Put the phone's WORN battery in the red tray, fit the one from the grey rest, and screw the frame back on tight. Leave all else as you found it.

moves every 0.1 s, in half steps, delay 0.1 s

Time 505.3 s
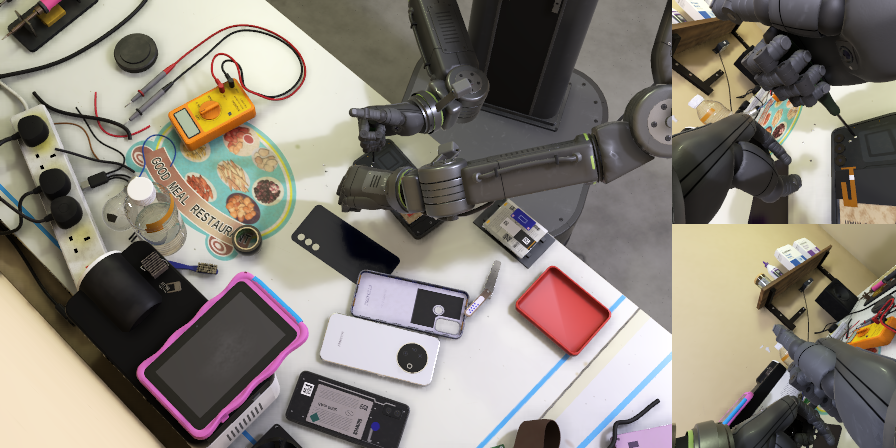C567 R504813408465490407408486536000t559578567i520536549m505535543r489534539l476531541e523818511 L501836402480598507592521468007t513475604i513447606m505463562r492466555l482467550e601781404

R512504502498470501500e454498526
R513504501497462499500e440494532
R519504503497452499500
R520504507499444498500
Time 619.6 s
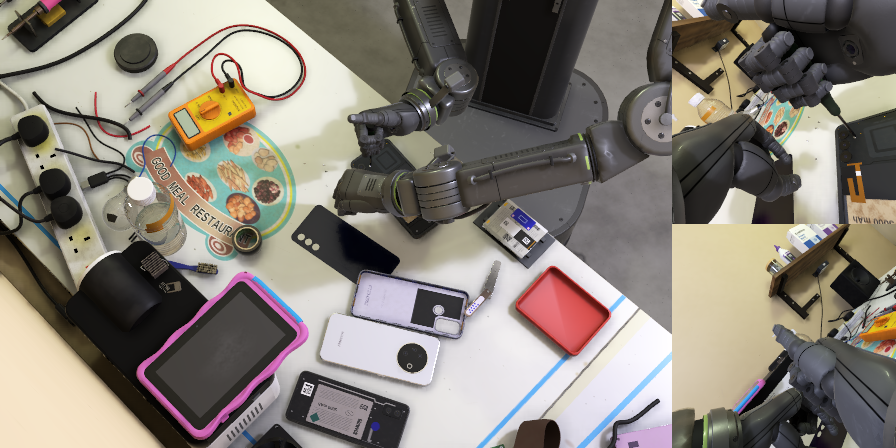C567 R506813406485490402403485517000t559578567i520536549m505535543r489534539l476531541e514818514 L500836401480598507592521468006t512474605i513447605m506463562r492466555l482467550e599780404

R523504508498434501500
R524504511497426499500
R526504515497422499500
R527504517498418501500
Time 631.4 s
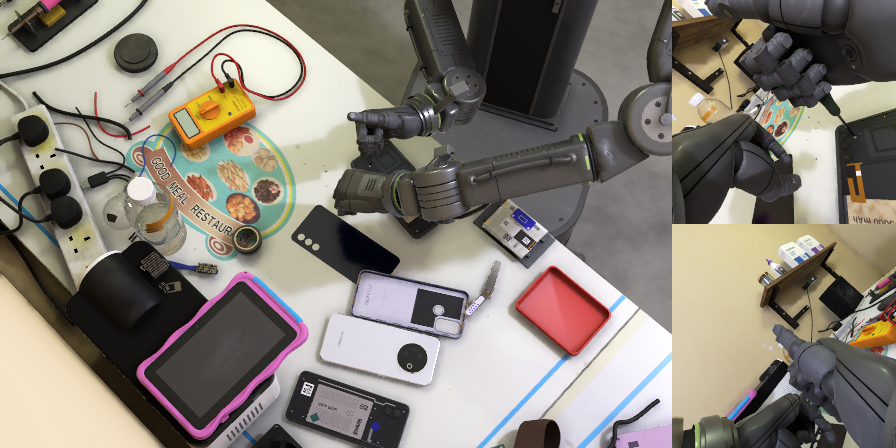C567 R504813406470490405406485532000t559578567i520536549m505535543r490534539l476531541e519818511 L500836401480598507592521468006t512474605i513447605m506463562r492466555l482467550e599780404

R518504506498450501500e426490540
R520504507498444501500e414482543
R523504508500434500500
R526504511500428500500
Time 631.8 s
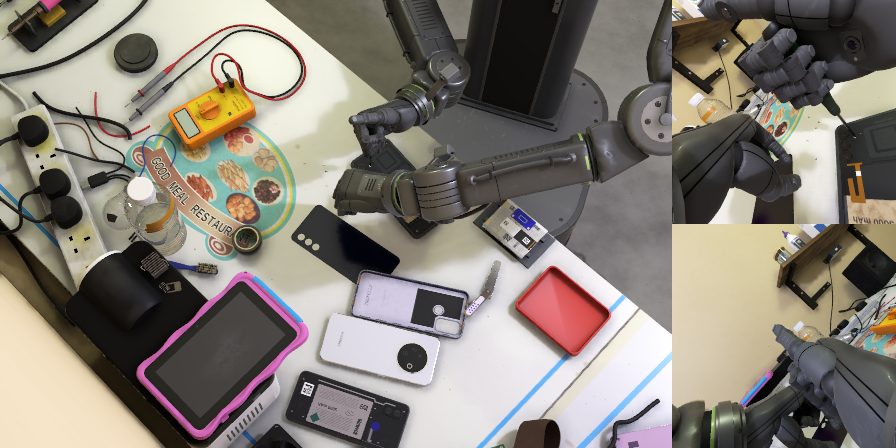C567 R508813406498490401401485504000t559578567i520536549m505535543r490534539l476531541e506816518 L500836401480598507592521468006t512474605i513447605m506463562r492466555l482467550e599780404

R526504515500422500500
R527504517498418501500
R524504520498416501500
R523504523500414500500
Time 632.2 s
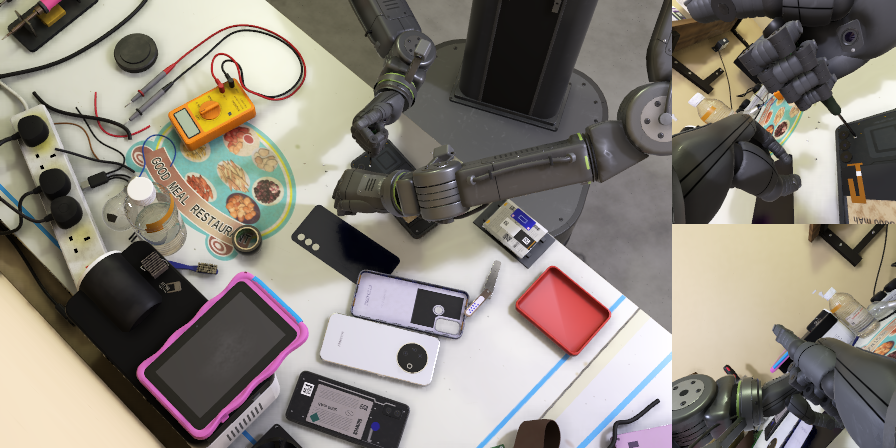C567 R513813408542490410410484460000t559578567i520536549m505535543r490534539l476531541e484807521 L500836401481598507592521468006t512474605i513447605m506463562r492466555l482467550e599780404

R519504525502416499500
R515504524502420499500
R510504524502428499500
R507504523500434500500
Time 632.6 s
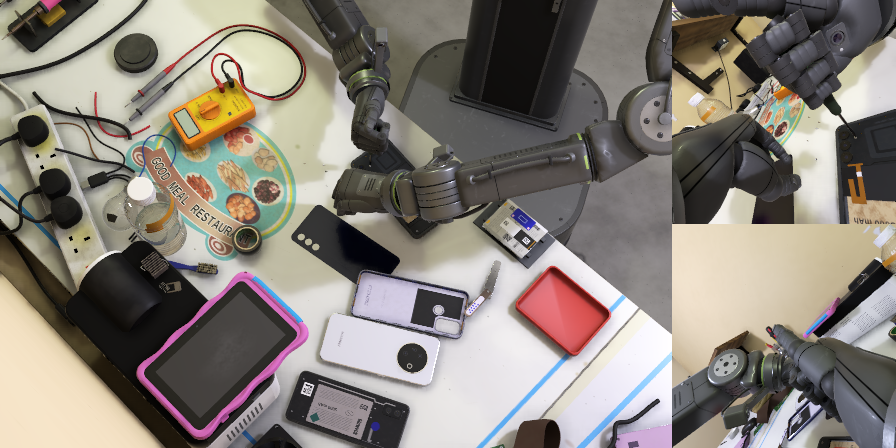C567 R518813412579490439438484423000t559578567i520536549m505535543r490534539l476531541e464793514 L499836401481598507592520468006t512474605i513447605m506463562r492466555l482467550e599780404

R505504522499442498500
R504504520499446498500
R503504518502450499500
R501504517502450499500
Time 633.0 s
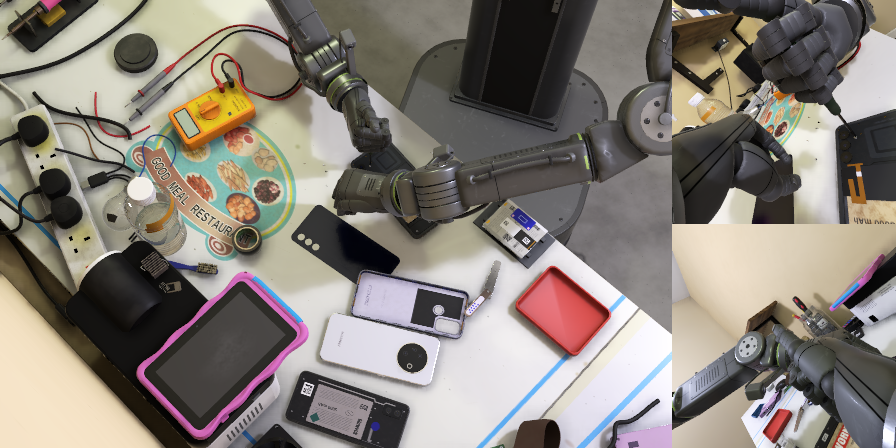C567 R519813417594490468467484407000t559578567i520536549m505535543r490534539l476531541e456784506 L500836401481598507592520468006t512474605i513447605m506463562r492466555l482467550e599780404

R501504517502452499500
R499504518499452498500
R499504518499452498500
R496504517499452498500
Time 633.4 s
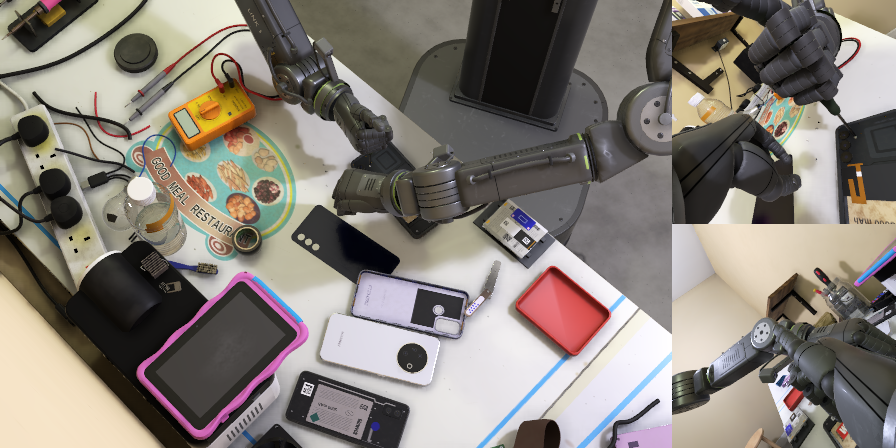C567 R519813420599490495494485401000t559578567i520536549m505535543r490534539l476531541e453780498 L500836401481598507592520468006t512474605i513447605m506463562r492466555l482467550e599780404

R496504517502452499500
R495504515502452499500
R495506515502456499500
R495504513502464499500
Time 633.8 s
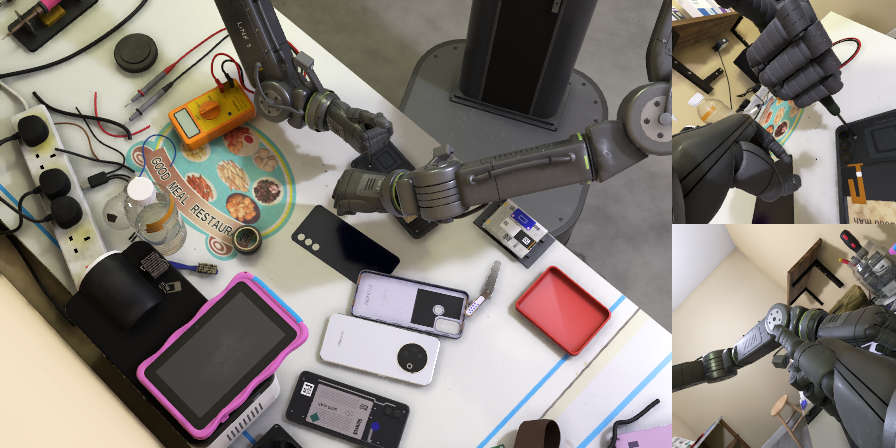C567 R518813424597490522521485403000t559578567i520536549m505535543r490534539l476531541e453778490 L500836401481598507592520468006t512474605i513447605m506463562r492466555l482467550e599780404

R498500510499476498500
R500496504
R502492504
R503488503
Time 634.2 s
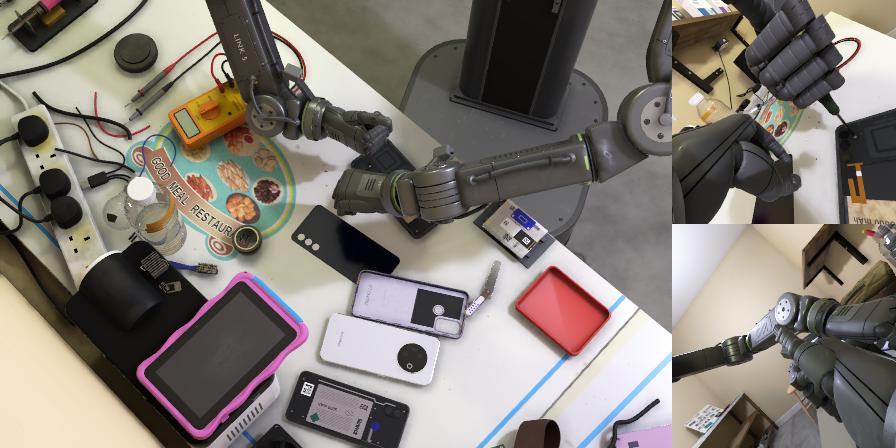C567 R518813425593490535533485407000t559578567i520536549m505535543r490534539l476531541e453778487 L499836401481598507592520468006t512474605i513447605m506463562r492466555l482467550e599780404

hold
hold
hold
hold
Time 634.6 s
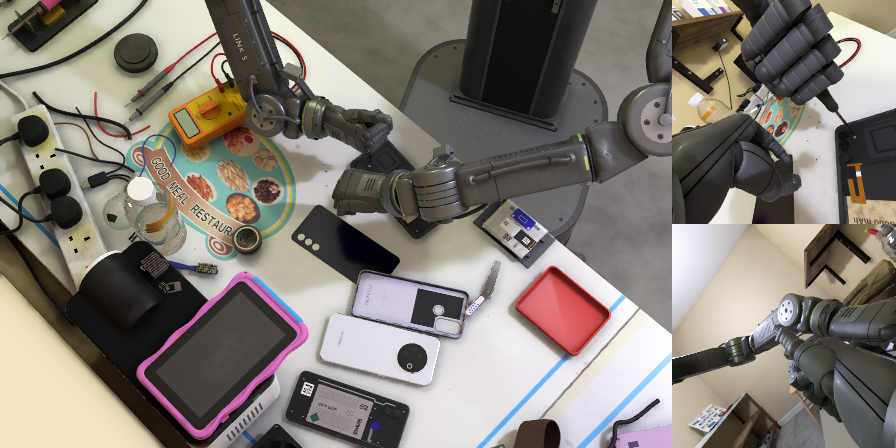C567 R518812425593490535533485407000t559578567i520536549m505535543r490534539l476531541e453777488 L500836401481598507592520468006t512474605i513447605m506463562r492466555l482467550e599780404

R507496486500542500500
R512494471499586498500
R511494463500618500500
R505498461503626501500e532560619
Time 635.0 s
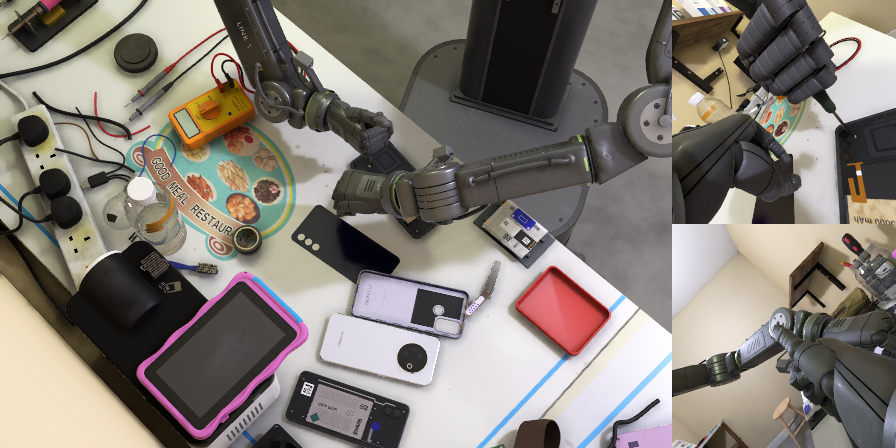C567 R519811420599488497495483402000t559578567i520536549m505535543r490534539l476531541e453780499 L499836401481598507592521468006t512474605i513447605m506463562r492466555l482467550e599780404

R499502461504628500500e571594618
R491504463504628500500
R479504465504630498500
R468506470504632500500e699636571
